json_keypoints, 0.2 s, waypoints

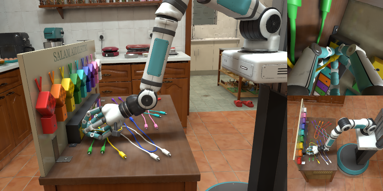R 734 166 839, 89 0 -45, 36 -58 73, 13, tips 0 -15 144, 12 -6 145, 9 14 144, -9 9 145, -13 -4 143. Base. Camera 514 909 1184, 1 -96 -28, -100 0 -4
{"arm": {"points": [626.9, 166.5, 893.3, 728.0, 175.6, 827.3, 740.0, 156.4, 851.2], "thumb": [0.0, -14.6, 144.5], "index": [12.4, -6.3, 145.3], "middle": [8.7, 14.0, 144.3], "ring": [-8.5, 8.9, 144.5], "little": [-13.4, -4.5, 143.2]}, "base": [0.0, 0.0, 0.000]}

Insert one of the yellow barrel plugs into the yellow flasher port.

{"arm": {"points": [617.8, 167.1, 885.0, 723.6, 176.3, 826.6, 733.9, 156.3, 852.1], "thumb": [0.0, -15.6, 143.5], "index": [12.1, -6.2, 144.5], "middle": [10.2, 15.4, 143.4], "ring": [-9.0, 9.5, 143.6], "little": [-14.4, -4.2, 142.1]}}
